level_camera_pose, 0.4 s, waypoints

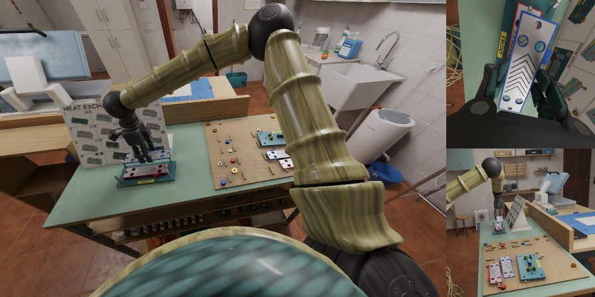R -327 474 432, 1 100 0, -16 1 99, 55. Base. Head -19 46. Camera 597, 0 71 70, 100 0 0
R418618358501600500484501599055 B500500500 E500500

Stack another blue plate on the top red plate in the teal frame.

R413624355500600500484500599046
